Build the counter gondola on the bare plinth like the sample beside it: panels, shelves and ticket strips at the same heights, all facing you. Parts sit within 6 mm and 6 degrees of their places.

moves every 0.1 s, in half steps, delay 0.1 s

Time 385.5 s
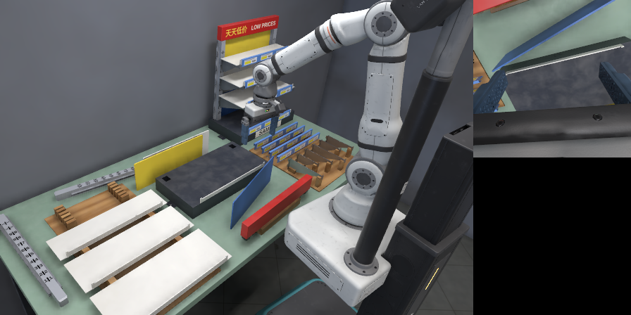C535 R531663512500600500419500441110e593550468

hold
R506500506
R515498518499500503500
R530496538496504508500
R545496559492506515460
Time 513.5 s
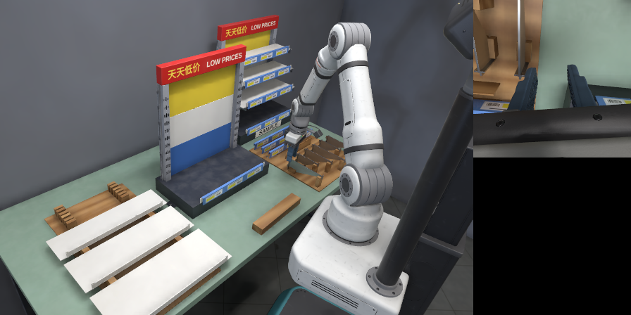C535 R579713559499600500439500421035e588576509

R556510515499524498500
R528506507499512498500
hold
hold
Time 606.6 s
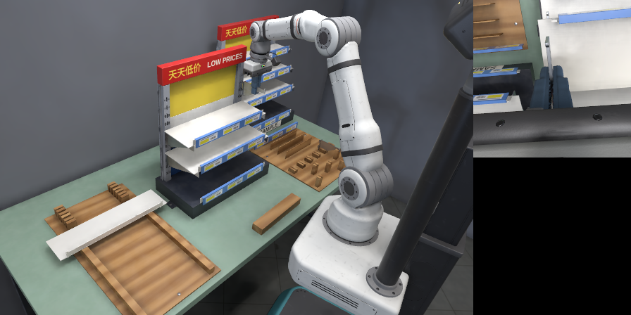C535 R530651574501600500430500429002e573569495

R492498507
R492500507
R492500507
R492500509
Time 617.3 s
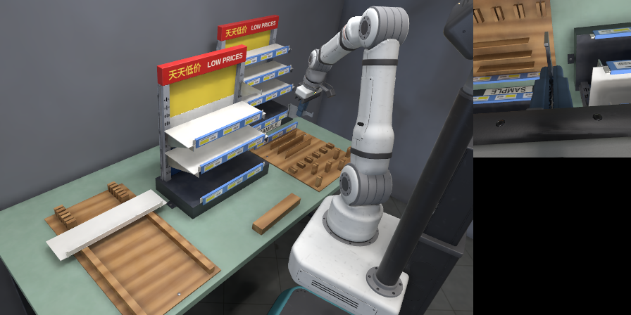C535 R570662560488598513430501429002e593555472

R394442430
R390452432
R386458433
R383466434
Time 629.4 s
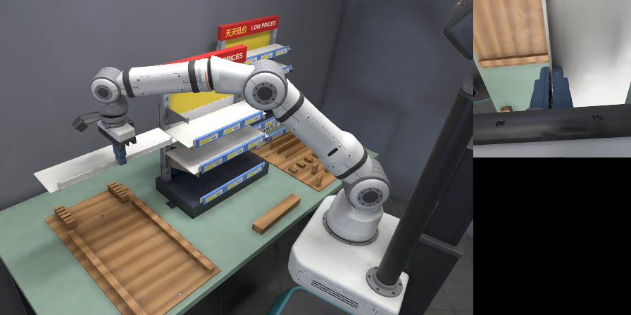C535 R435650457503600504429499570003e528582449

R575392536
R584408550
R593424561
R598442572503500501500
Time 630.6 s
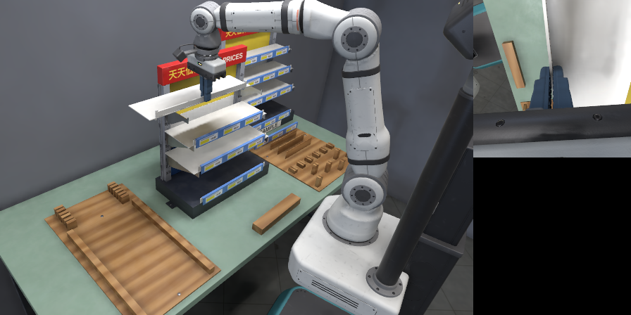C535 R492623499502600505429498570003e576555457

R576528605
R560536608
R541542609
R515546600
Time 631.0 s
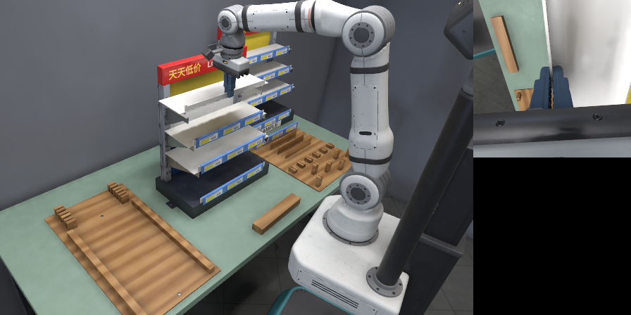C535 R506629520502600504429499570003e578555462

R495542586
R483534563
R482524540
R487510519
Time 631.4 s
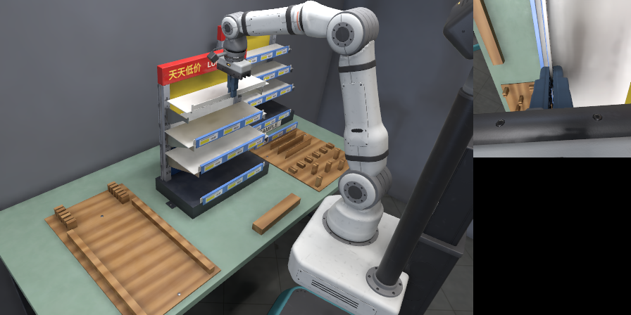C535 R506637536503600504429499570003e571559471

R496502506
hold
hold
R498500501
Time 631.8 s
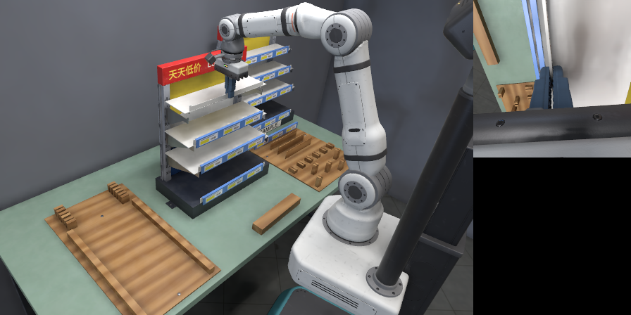C535 R505638537503600505429498570003e571560472

R495502504
R493506504503498501500
R492510507
R494514506
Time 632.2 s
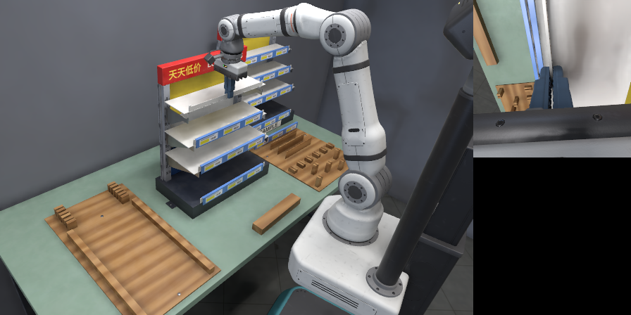C535 R504640538502600506428498569003e570560473

R496516506
R499518503
R500518500
R499514498
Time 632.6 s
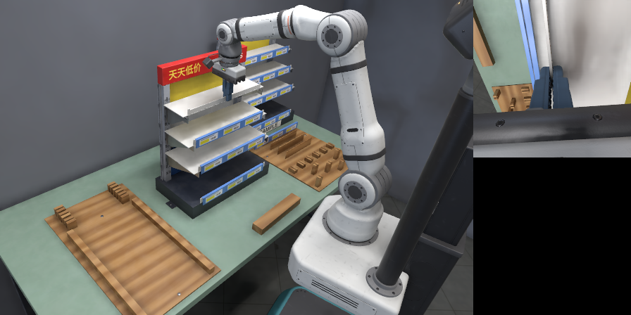C535 R503643539502600506428498569003e569561474

R499508498
R500502500
hold
hold
hold
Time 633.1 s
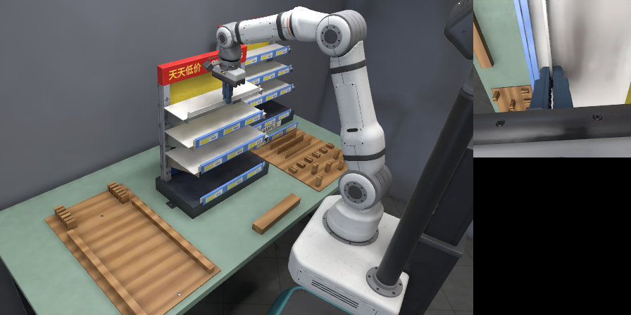C535 R503645539502600506428498569003e568561474

R500502500500502500521
hold
hold
hold
hold
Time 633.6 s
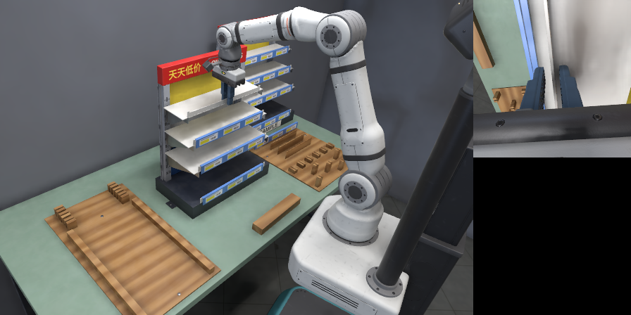C535 R503645538502600505429498570023e568561474

hold
hold
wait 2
R500492500
R503482501
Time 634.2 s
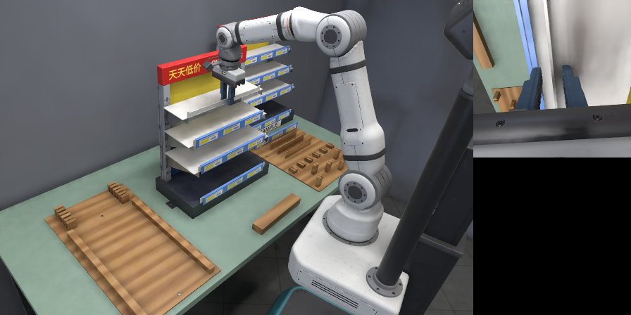C535 R503645539502600506429498570024e568561474

R510466509
R519458519500500500509
R537454540
R556456559
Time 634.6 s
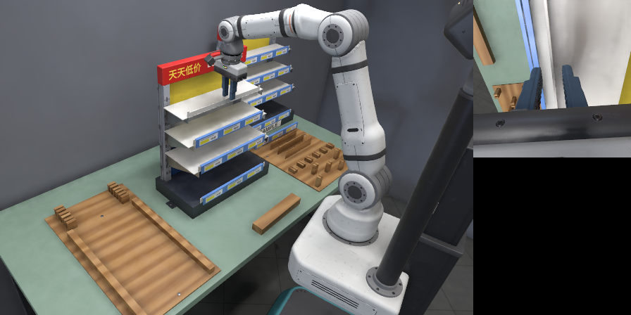C535 R506638541502600506429498570024e571560474

R575466578501500497500
R587478589
R593492595503500497500
R596504596503500497500
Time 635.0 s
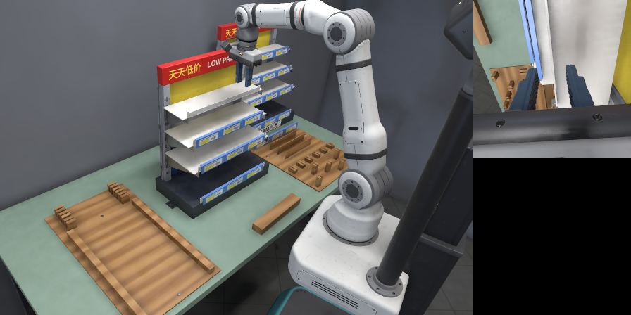C535 R521632557503600506429498570033e575561480

R593520595503500495500
R588536592503500495500
R584554592
R579566589505500496500
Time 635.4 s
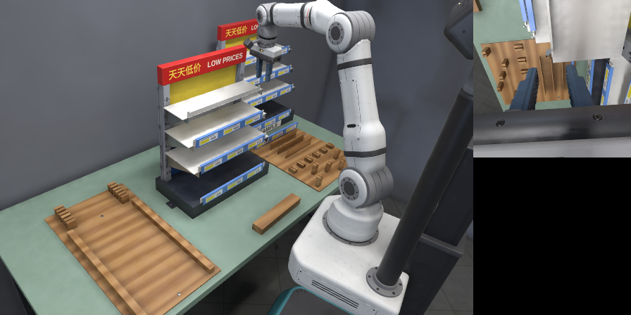C535 R540637576505600507429499570033e578565490

R572576588504500494500
R564584584504500494500
R557592582504500494500
R554596579504500494500
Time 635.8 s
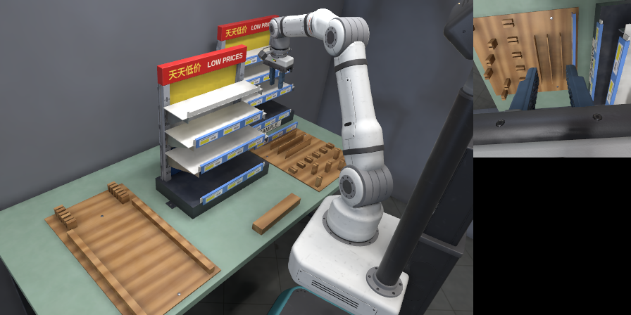C535 R555653593508599509428500570033e580573504

R548600579504500494500
R543602578507500496500
R542604579507500496500
R537604578507500496500
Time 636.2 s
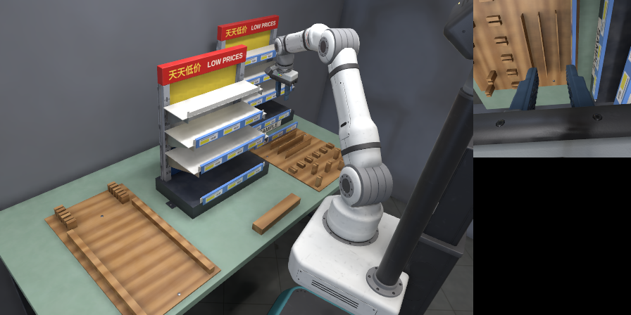C535 R565673609512599512428500570033e581586518

R533606580506500494500
R529608579
R526610578505500496500
R521610575505500496500
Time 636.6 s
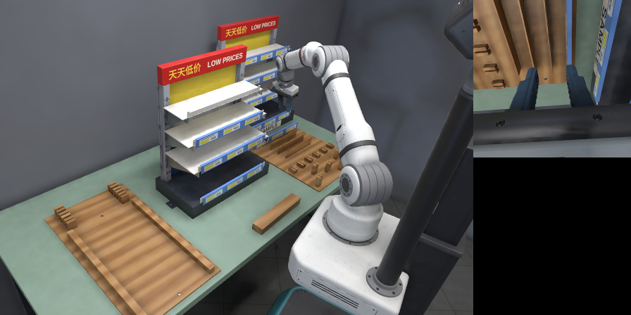C535 R572695624515598515428500570033e582606532

R514602567
R510590556
R507568540
R502544525502498499500
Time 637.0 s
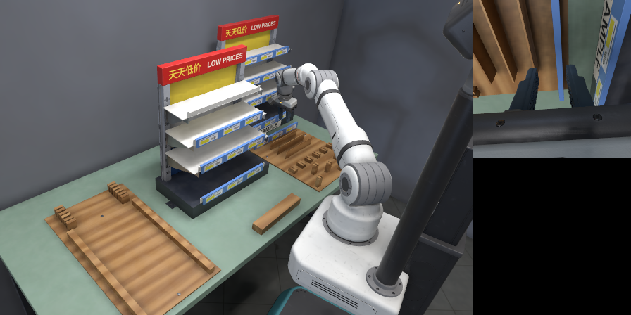C535 R575715637517597516429501570033e582630541

R499520511
hold
hold
R500498500
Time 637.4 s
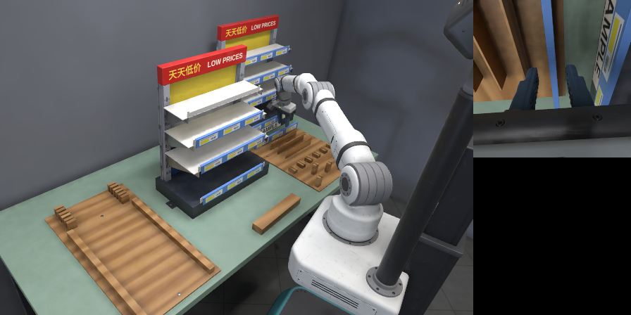C535 R576719639517597517428500569033e582633542

hold
R497502499
R494510494499500503500
R487520487497500505500
R480530479494502506500
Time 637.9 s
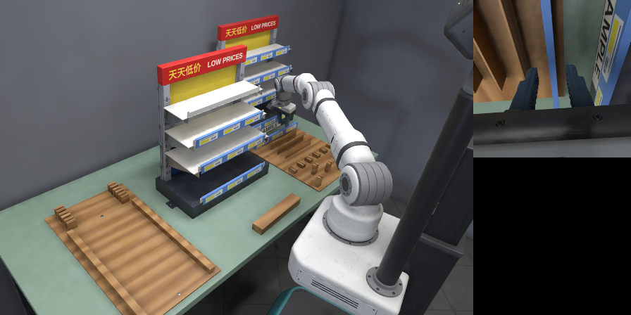C535 R575720638516597517428500569033e582633542

R475534475492502507500
R475536475492500507500
R480530479494500506500
R489522485496500506500
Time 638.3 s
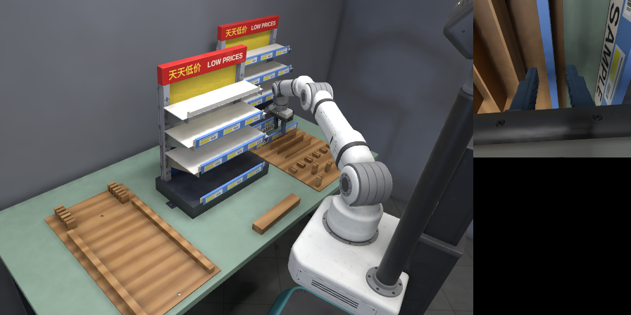C535 R570727634511599512428500570033e580635542

R493512492497500503468
hold
hold
hold
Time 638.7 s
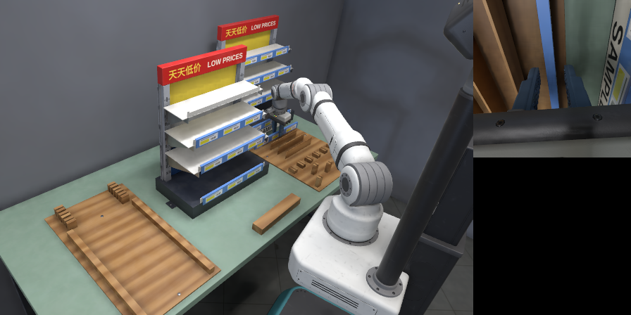C535 R569729632510599510428500570019e580636542

hold
hold
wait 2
R500494500
R500486500
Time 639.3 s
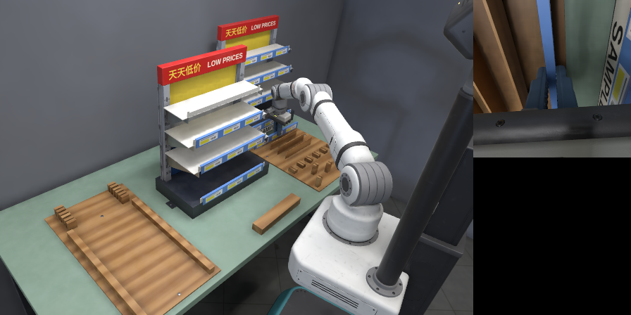C535 R569729632510599510428500570009e580636542

R500470500
R503454497
R511434490
R520416478
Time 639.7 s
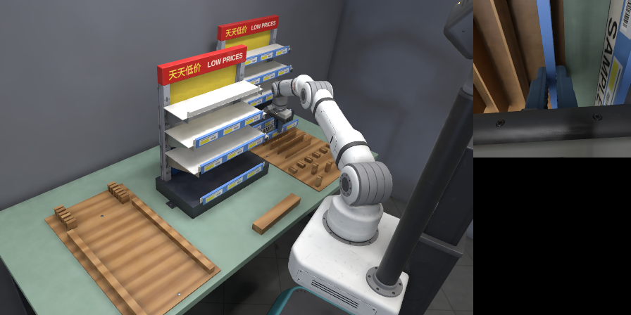C535 R569723632510599510428500570009e581628540

R531398462
R537390447
R539384434
R536384426
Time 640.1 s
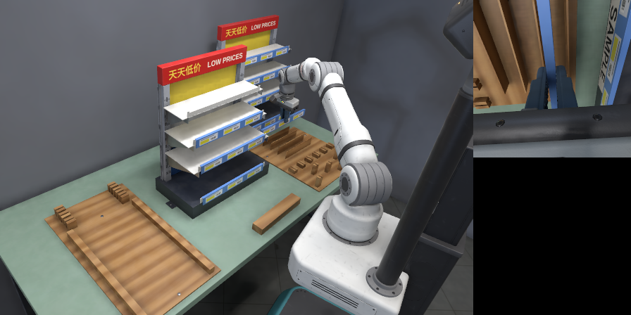C535 R575702624509599510428499570009e585604532

R531384422
R521386419
R509386415
R496388413
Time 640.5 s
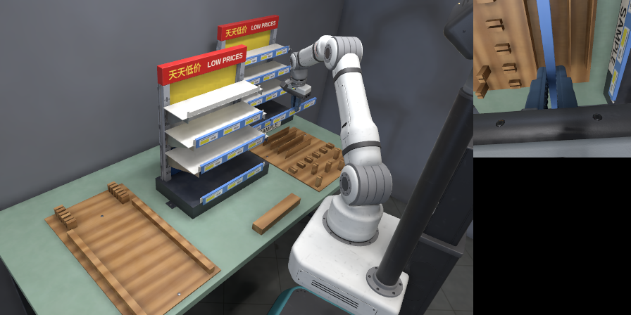C535 R580679608509599511428499570009e589581515

R483390413
R470394413
R453400412
R441408412
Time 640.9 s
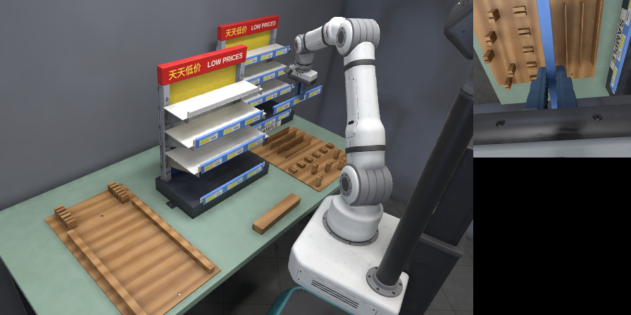C535 R576657591509599510428499570009e589566496

R426418413
R415426417
R405434418
R397444421501500502500
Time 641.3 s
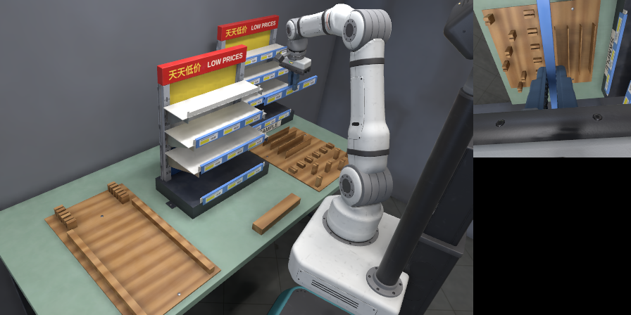C535 R561641574510599510429500570009e586559481

R390454423
R384464425
R381474429
R379482429
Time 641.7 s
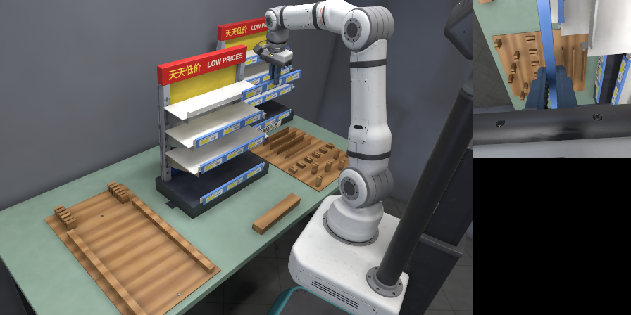C535 R539633559509599511429499570009e581557473

R376490428
R379498431
R393508439
R414512451
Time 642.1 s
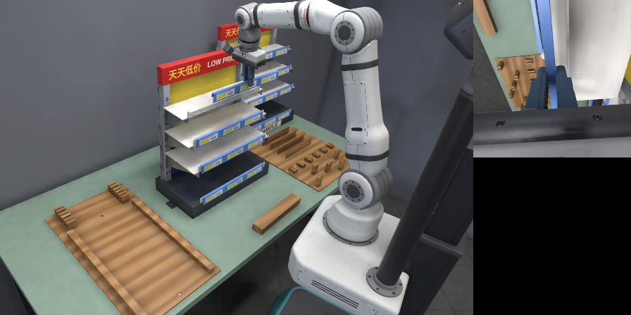C535 R515631545510599511429499570009e573559472

R440512467
R464510482
R485504492
hold
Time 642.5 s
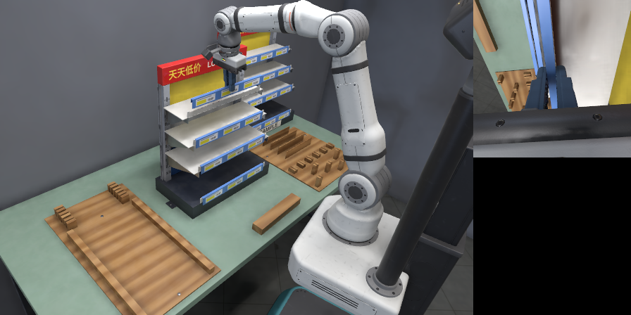C535 R504633539509599511429499570009e569560472

hold
hold
R501504502
R502508499
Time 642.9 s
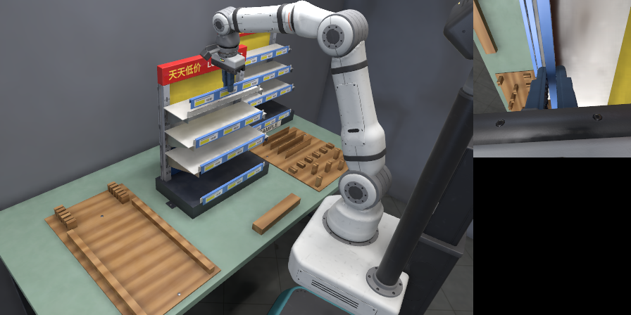C535 R504633539509599511429499570009e569560472

R502514499
R500518500
R499520503
R497520505
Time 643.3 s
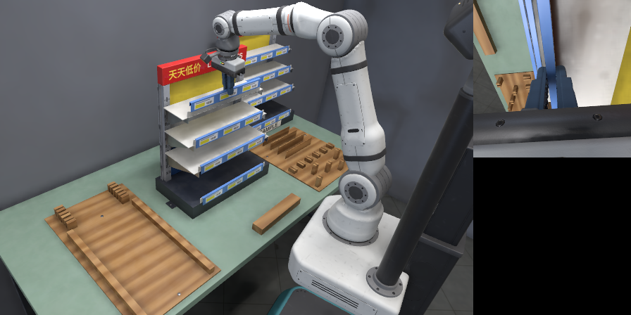C535 R504637539509599511428499570009e568561472

R497518505
R497520503
R498522501502500499500
R498522501
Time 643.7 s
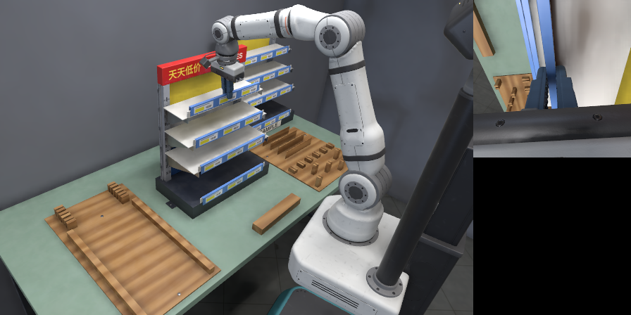C535 R504641539509599511428499570009e567561473

R500518500
R500514500
hold
hold
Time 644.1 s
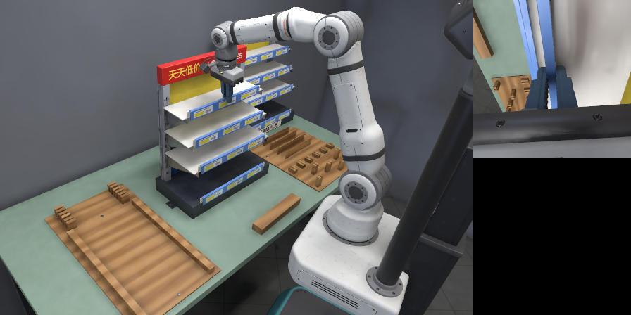C535 R503644539509599511428499570009e567561474

hold
R500500500499500498521
hold
hold
hold
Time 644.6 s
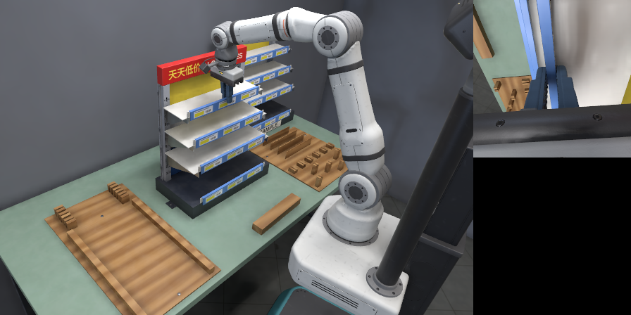C535 R503644539510599511428499570020e566562474

R502500499
hold
hold
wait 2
R500492500
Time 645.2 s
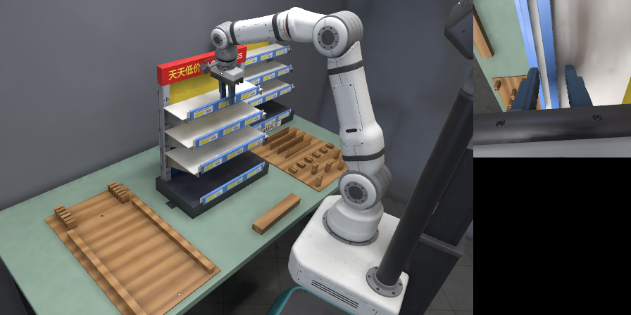C535 R504644539510599511428499570030e566562474

R500482500
R503468497
R508460493500500500520
R521452480
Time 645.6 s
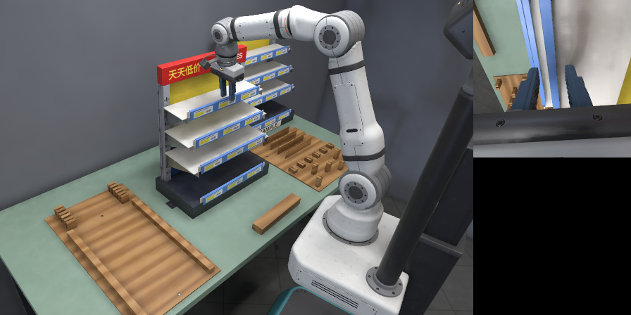C535 R504639539510599511428499570030e568561473

R535448465
R554452448
R567462435
R570476434
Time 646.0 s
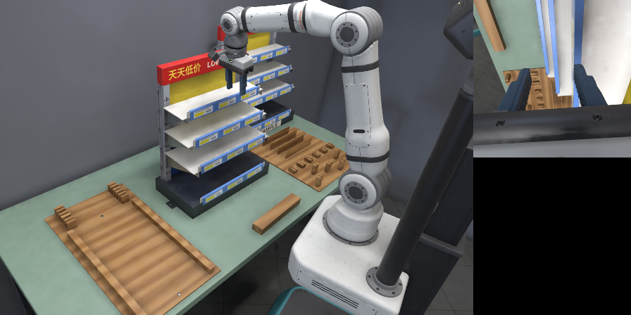C535 R514630529509599511428499570050e578555463

R567486437
R552494453
R536498469
R516500486
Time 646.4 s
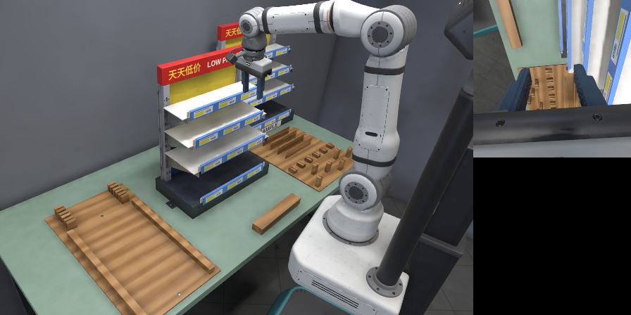C535 R524627519509599511428499570050e589552454

hold
hold
hold
hold
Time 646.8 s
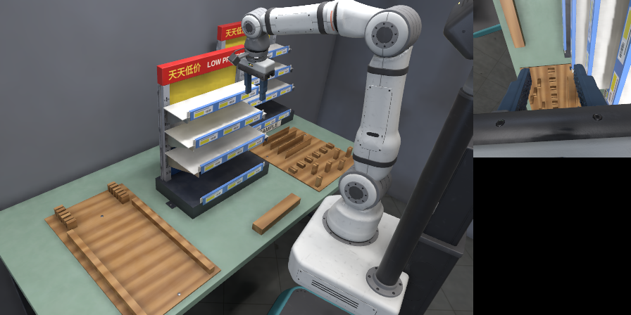C535 R525628519510599511428499570050e590552453

hold
hold
hold
hold
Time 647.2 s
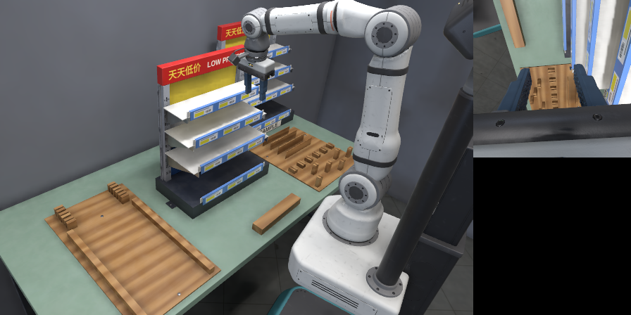C535 R525628519510599511428499570050e590552453

hold
hold
